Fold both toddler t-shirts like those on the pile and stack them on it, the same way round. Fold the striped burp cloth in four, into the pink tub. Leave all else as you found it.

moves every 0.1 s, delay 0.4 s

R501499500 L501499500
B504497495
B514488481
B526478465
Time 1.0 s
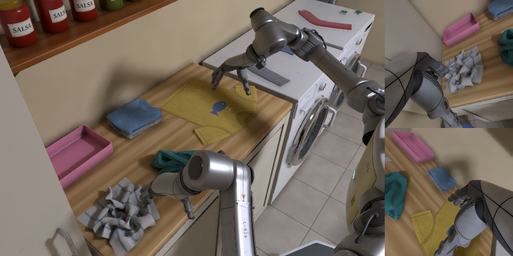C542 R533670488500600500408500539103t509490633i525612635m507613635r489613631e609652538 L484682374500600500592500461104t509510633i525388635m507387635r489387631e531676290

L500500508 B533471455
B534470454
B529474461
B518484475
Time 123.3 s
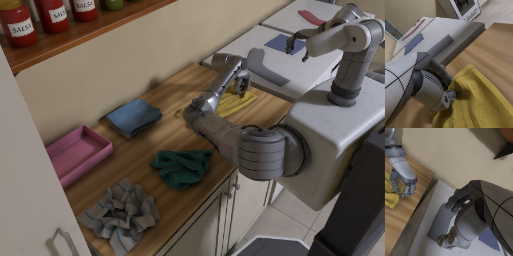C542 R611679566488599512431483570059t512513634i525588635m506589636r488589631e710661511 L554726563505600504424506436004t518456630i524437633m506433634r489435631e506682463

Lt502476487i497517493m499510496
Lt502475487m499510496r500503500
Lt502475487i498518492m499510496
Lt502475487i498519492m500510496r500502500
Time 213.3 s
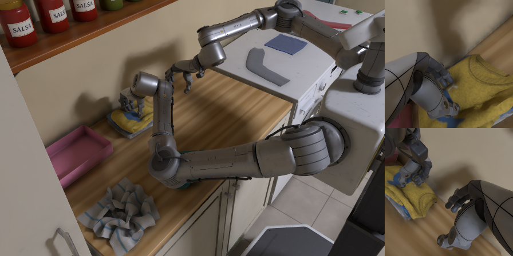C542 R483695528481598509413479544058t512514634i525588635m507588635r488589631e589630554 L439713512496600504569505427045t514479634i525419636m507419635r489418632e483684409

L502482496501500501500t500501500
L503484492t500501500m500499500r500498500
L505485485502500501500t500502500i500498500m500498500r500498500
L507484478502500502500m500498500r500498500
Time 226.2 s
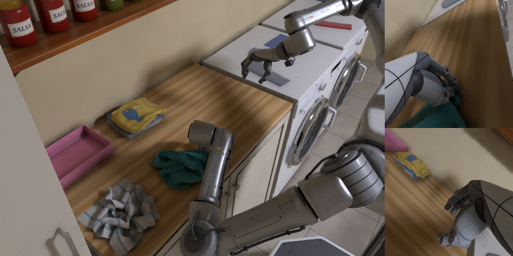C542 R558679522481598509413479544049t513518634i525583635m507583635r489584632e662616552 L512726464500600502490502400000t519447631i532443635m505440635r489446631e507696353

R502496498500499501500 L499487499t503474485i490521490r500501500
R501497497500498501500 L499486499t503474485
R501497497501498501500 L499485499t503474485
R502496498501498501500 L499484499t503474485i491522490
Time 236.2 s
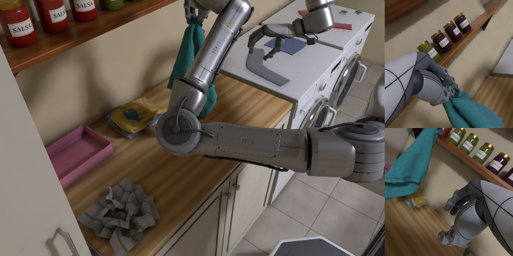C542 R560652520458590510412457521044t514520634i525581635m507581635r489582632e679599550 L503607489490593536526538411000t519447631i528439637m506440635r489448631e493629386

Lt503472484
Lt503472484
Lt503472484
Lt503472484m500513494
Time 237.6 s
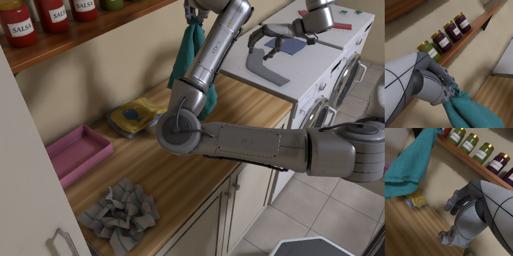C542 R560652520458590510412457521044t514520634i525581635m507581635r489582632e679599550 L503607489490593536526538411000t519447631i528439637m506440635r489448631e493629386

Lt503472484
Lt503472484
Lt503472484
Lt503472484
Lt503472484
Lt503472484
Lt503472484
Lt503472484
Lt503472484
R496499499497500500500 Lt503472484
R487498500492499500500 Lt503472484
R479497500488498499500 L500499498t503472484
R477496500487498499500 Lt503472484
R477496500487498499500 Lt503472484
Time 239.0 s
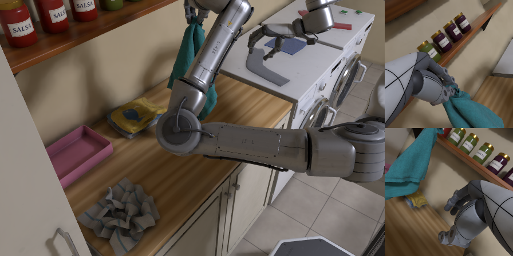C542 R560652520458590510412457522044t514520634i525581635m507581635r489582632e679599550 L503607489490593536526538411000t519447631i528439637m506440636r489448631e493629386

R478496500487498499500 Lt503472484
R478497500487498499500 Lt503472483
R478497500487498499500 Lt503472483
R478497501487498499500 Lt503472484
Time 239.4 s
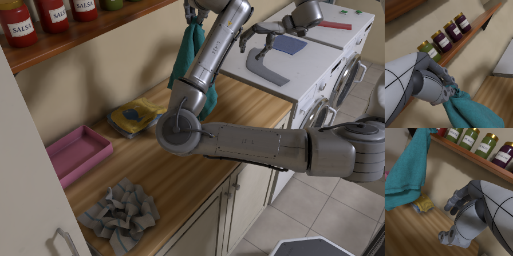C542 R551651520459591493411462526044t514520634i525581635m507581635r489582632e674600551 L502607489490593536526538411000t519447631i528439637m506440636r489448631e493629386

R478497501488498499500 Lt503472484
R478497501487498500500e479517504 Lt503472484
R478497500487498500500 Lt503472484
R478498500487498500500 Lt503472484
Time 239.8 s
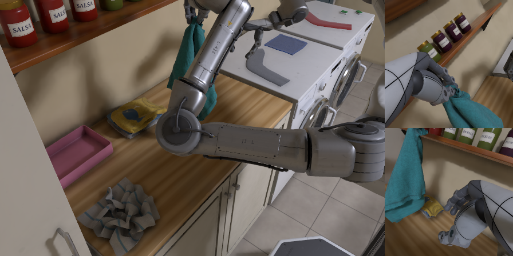C542 R541650520463589474409471530044t514520634i525581635m507581635r489582632e666602553 L503607489489593536526538411000t519447631i528439637m506440636r489448631e493629386

R478498500487498499500 Lt503472484
R478498500487498499500 Lt503472484
R477498499487499499500 Lt503472484
R478498499487499499500 Lt503472483
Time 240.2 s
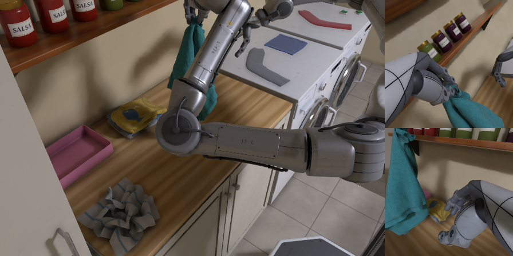C542 R531649520466583456408478532044t514520634i525581635m507581635r489582632e658609554 L503607489489593536526538411000t519447631i528439637m506440636r489448631e493629386

R478498499487498500500 L501499498t503472483
R483498500490499500500 Lt503472484
R492499499 Lt503472484
Lt503472484
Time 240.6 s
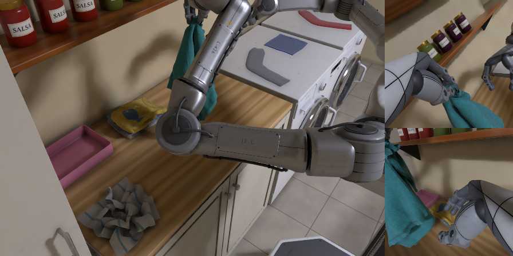C542 R521648520469574440406487533044t514520634i525581635m507581635r489582632e648619555 L503607489490593536526538411000t519447631i528439637m506440636r489448631e493629386

Lt503472484
Lt503472484
Lt503472484
Lt503472483
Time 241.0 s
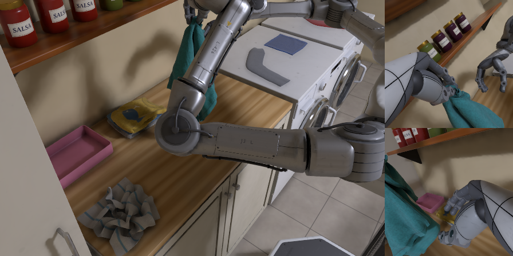C542 R515647520471566431406492532044t514520634i525581635m507581635r489582632e640626554 L502607489490593536526538411000t519447631i528439637m506440636r489448631e493629386

Lt503472483
Lt503472484
Lt503472484
Lt503472484
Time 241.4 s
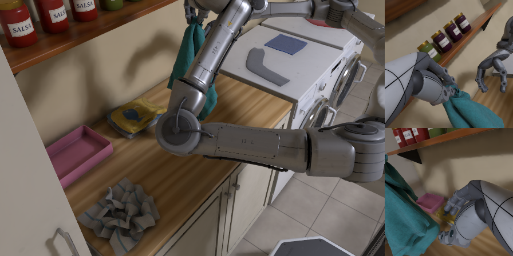C542 R516647519470566431406491532044t514520634i525581635m507581635r489582632e640626554 L503607489490593536526538411000t519447631i528439637m506440636r489448631e493629386

Lt503472484
Lt503472484
Lt503472484
Lt503472483
Lt503472483
Lt503472484
Lt503472484
Lt503472484
Lt503472484
Lt503472484
Lt503472484
Lt503472483
Lt503472483
Lt503472484
Lt503472484
Lt503472484
Lt503472483
Lt503472483
Lt503472484
L501499499500501500500t503472484
L499499499500505500500t503472484
L498499500500508500500t503472483
L497498500500510500500t503472483
L497499500499511500500t503472484
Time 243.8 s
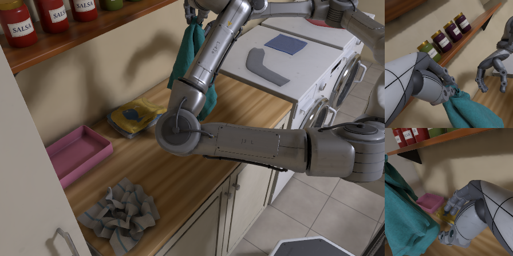C542 R516647519470566431406491532044t514520634i525581635m507581635r489582632e640626554 L503607489490593536526538411000t519447631i528439637m506440636r489448631e493629386

L497499500500510500500t503472484
L497499500500510500500t503472484
L498499501500510500500t503472484
L498499501500510500500t503472484
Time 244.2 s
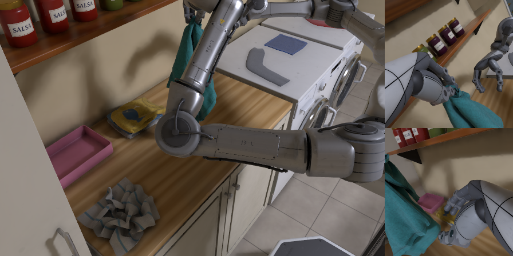C542 R515647519470566431406491532044t514520634i525581635m507581635r489582632e640626554 L502607489494593537515537408000t519447631i528439637m506440636r489448631e493630385

L497499500500510500500t503472484
L497498500500510500500t503472483
L498499501500510500500t503472483
L498499501499511500500t503472484
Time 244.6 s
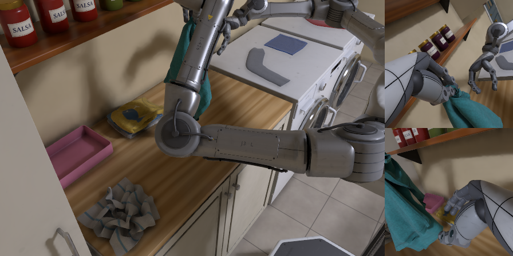C542 R516647519470566431406491532044t514520634i525581635m507581635r489582632e641626554 L500607490500593537501537407000t519447631i528439637m506440636r489448631e493630385

L498499501499511500500t503472484
L498498500500510501500t503472484
L497499500500510501500t503472483i492526488
L497499501500510500500t503472483
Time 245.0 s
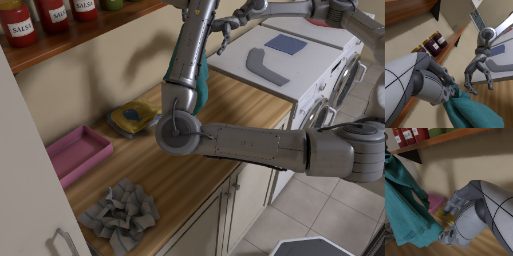C542 R515647519470566431406491532044t514520634i525581635m507581635r489582632e641626554 L499607491505593536487536408000t519447631i528439637m506440636r489448631e493630386

L498499501500510500500t503472483
L498499501499510500500t503472483
L498498501499510500500t503472483
L498499501500510500500t503472483
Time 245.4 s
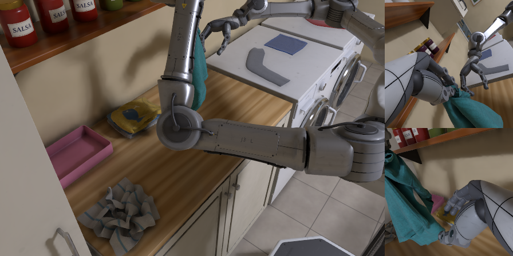C542 R516647519470566431406491532044t514520634i525581635m507581635r489582632e641626554 L498607492510593534472536411000t519447631i528439637m506440636r489448631e494629390

L497499500500510500500t503472483
L497499500499510500500t503472483
L498499501499510501500t503472483
L498499501500509501500t503472483
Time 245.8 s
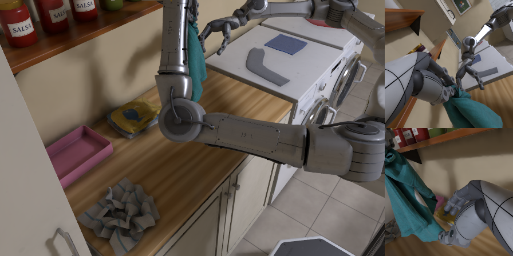C542 R515647519470566431406491532044t514520634i525581635m507581635r489582632e641626554 L497607492516594531459535416000t519447631i527438637m506440636r489448631e495626394

L499498500500505500500t503472483
L501499498500502500500t503472483
Lt503472483
L501499498t503472483
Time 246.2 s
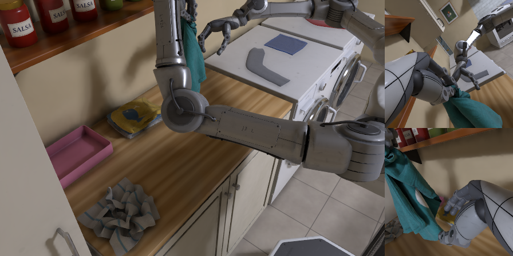C542 R515647519470566431406491532044t514520634i525581635m507581635r489582632e641626554 L495607493520594528446534423000t519447631i527438637m506440636r489448631e496623399

Lt503472483
Lt503472483
Lt503472483
Lt503472483
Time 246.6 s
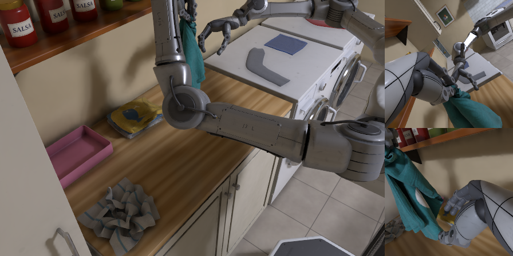C542 R516647519470566431406491532044t514520634i525581635m507581635r489582632e641626554 L495607493521594528444535425000t519447631i527438637m506440636r489448631e497622401

Lt503472483
Lt503472483
Lt503472483
Lt503472483
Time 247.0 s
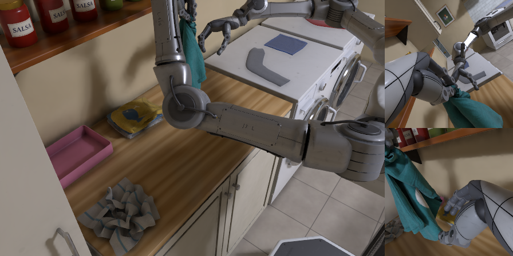C542 R516647520470566431406491532044t514520634i525581635m507581635r489582632e641626554 L495607493521594528444534425000t519447631i527438637m506440636r489448631e497622401

Lt503472483
Lt503472483
Lt503472483
Lt503472483
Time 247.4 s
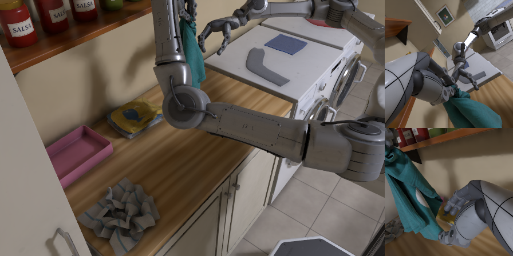C542 R516647519470566431406491532044t514520634i525581635m507581635r489582632e641626554 L495607493521594528444534425000t519447631i527438637m506440636r489448631e497622401

R500499498i500501500m500501500 Lt503472483
R498499493 Lt503472483
R495499488500499500500t500499500i500501500m500502500r500501500 Lt503472483
R494500485m500501500 Lt503472483
R495501486t500498500i500501500m500501500r500502500 Lt503472483
R495501486r500501500 Lt503472483
R495501486500499500500i500502500m500501500r500501500 Lt503472483
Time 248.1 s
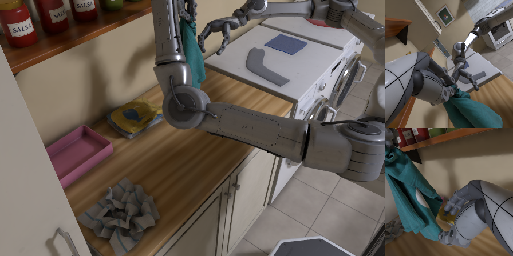C542 R515647519470566431406491532045t514520634i525581635m507581635r489582632e640626554 L495607493521594528444534425000t519447631i527438637m506440636r489448631e497622401

R495501486i500501500e490499498 Lt503472483
R496501487 Lt503472483
R496501486 Lt503472483
R496502486 Lt503472483
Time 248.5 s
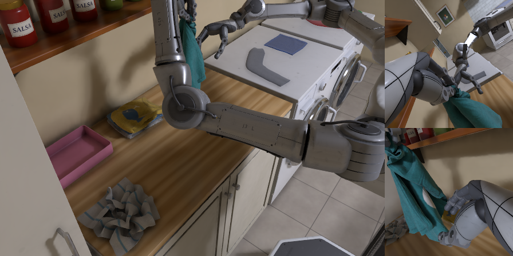C542 R512648513471566431406492532047t513519634i525582635m507583635r489583632e637626553 L495607493521594528444534425000t519447631i527438637m506440636r489448631e497622401

R496503486 Lt503472483
R497503487 Lt503472483
R497503487 Lt503472483
R497504487 Lt503472483
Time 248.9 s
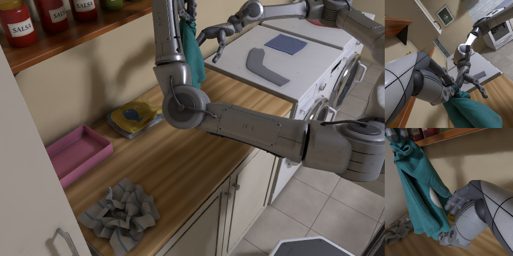C542 R510649508472566431405492531049t513518634i525583635m507583635r489584632e634624552 L495607493521594528444534425000t519447631i527438637m506440636r489448631e497622401

R497505487 Lt503472483
R497504488 Lt503472483
R499502492 Lt503472483
Lt503472483
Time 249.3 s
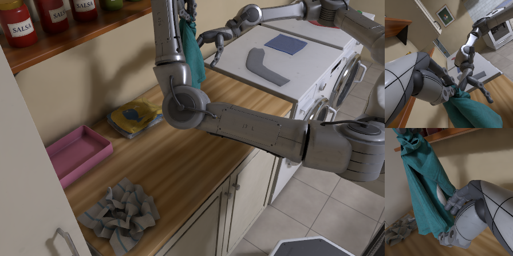C542 R508651502472566431405492531049t513518634i525583635m507583635r489584632e631623551 L495607493521594528444534425000t519447631i527438637m506440636r489448631e497622401

Lt503472483
Lt503472483
Lt503472483
Lt503472483
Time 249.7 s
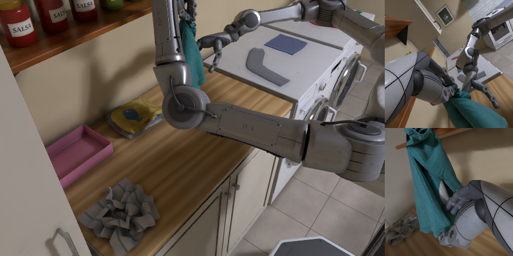C542 R507653498472566431405492531049t513518634i525583635m507583635r489584632e628623550 L495607493521594528444535425000t519447631i527438637m506440636r489448631e497622401

Lt503472483
Lt503472483
Lt503472483
Lt503472483
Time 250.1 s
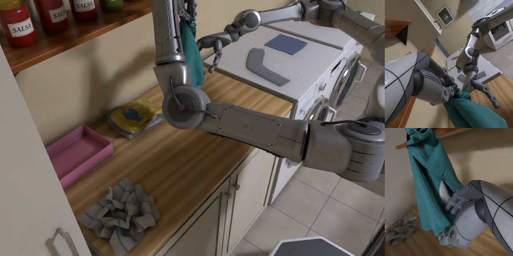C542 R507653498472566431405492531049t513518634i525583635m507583635r489584632e628623550 L495607493521594528444534425000t519447631i527438637m506440636r489448631e497622401

Lt503472483
Lt503472483
Lt503472483
Lt503472483
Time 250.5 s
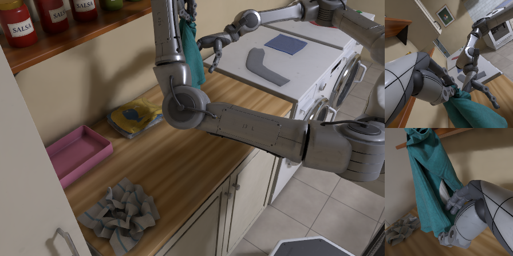C542 R507653498472566431405492531049t513518634i525583635m507583635r489584632e628623550 L495607493521594528444535425000t519447631i527438637m506440636r489448631e497622401

Lt503472483
Lt503472483
Lt503472483
Lt503472483
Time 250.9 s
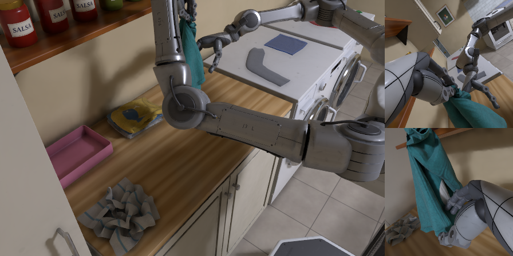C542 R507653498472566431405492531049t513518634i525583635m507583635r489584632e628623550 L495607493521594528444535425000t519447631i527438637m506440636r489448631e497622401

Lt503472483
Lt503472483
Lt503472483
Lt503472483
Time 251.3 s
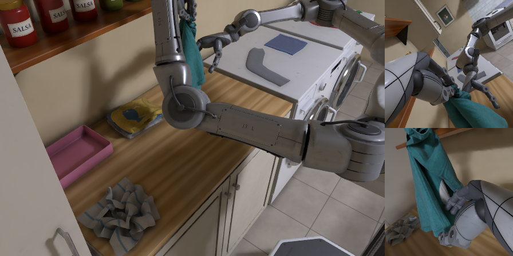C542 R507653498472566431405492531049t513518634i525583635m507583635r489584632e628623550 L495607493521594528444535425000t519447631i527438637m506440636r489448631e497622401

Lt503472483
Lt503472483
R501499498 Lt503472483
R502499494 Lt503472483
R502499490 Lt503472483
R502499490 Lt503472483
R503499491 Lt503472483
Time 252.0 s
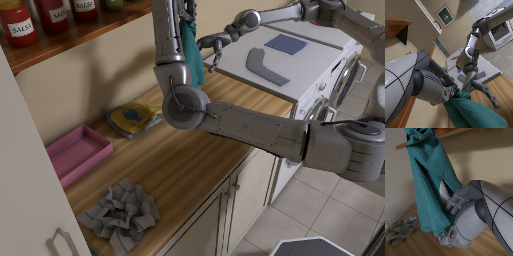C542 R507653498472566431405492531049t513518634i525583635m507583635r489584632e628623550 L495607493521594528444535425000t519447631i527438637m506440636r489448631e497622401

R502499493t500501500i500499500m500499500r500499500 Lt503472483
R501499495 Lt503472483
R501499496 Lt503472483
Lt503472483
